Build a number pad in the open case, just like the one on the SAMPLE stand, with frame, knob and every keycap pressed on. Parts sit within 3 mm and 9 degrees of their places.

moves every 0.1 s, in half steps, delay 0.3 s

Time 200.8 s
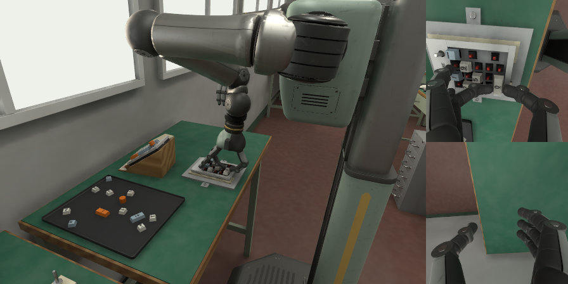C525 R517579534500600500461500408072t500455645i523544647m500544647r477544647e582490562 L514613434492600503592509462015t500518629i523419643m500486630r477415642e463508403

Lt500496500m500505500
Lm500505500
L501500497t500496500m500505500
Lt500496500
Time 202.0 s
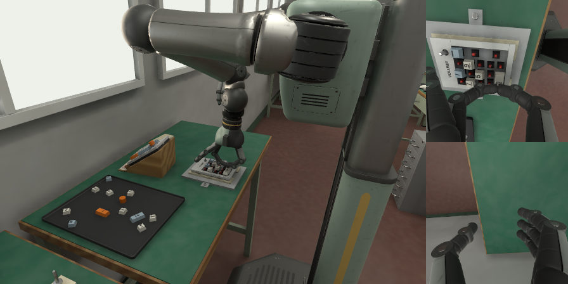C525 R517579534500600500461500408072t500455645i523544647m500544647r477544647e582490562 L513611434495600502592505462000t500509629i523400631m500495631r477401632e461506400

L501508497i500505504
L502514499r500502501
L502514499i500502501m500503498
L501514497i500500499
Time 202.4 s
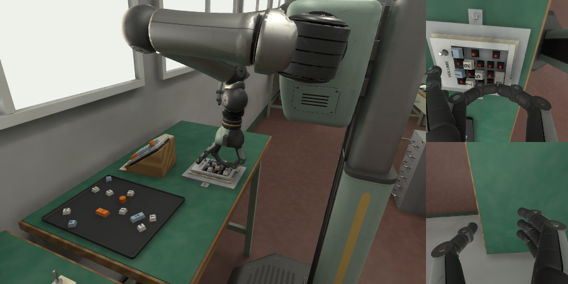C525 R517579534500600500461500408072t500455645i523544647m500544647r477544647e582490562 L513611434495600502592505462000t500509629i523406636m500495631r477407637e461506400

L501518497t500499499i500499499
L501518497t500498499i500501501m500506497r500501501
L499516498t500497500i500506504r500506504
Lm500507498r500507504
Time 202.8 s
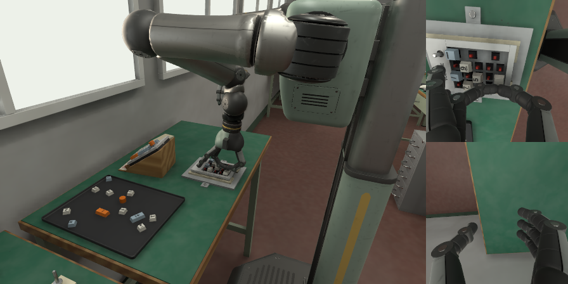C525 R517579534500600500461500408072t500455645i523544647m500544647r477544647e582490562 L513614434495600502592505462000t500509628i523409638m500495630r477409638e461508400

Lt500497501i500506504r500507504
Li500506503r500506503
L492502493t500498501i500502501m500505499r500501501
L481484485500496500500t500504502i500493496m500497501r500492495
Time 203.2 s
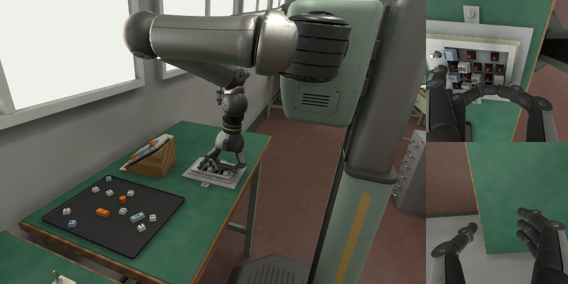C525 R517579533500600500461500408072t500455645i523544647m500544647r477544647e582490562 L514615434495600502592505462000t500508626i523413640m500495628r477413641e461509400

L456468468500486500500t500511502i500487491m500487501r500485490
L427458451501468502500t500513502i500484488m500485501r500485490
L407462443501458502500i500487490r500487490
L397472444501454502500t500506500r500492494e490466371
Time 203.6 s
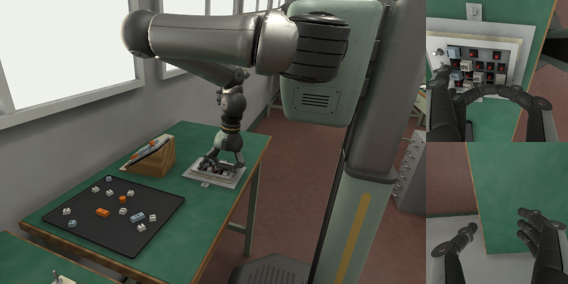C525 R517579534500600500461500408072t500455645i523544647m500544647r477544647e582490562 L513614434495600502592505462000t500509627i523417643m500495630r477417643e461508398

L391482451501454502500m500497500e500476382
L389488456500454500500e507486396
L388490462500454500500
L385494465499452503500
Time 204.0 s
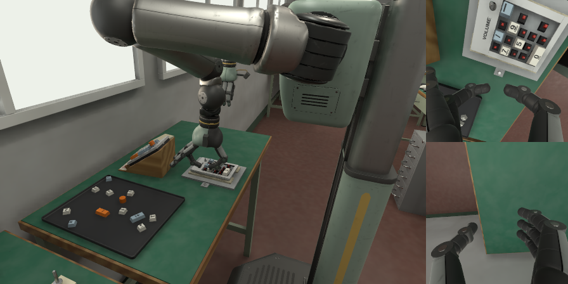C525 R517579533500600500461500408072t500455645i523544647m500544647r477544647e582490562 L492606422494600501599506490022t500521629i523398629m500481631r477399631e456499372

L383498471499454503500
L381502476499454503500
L381506480499454503500
L382508487499454503500
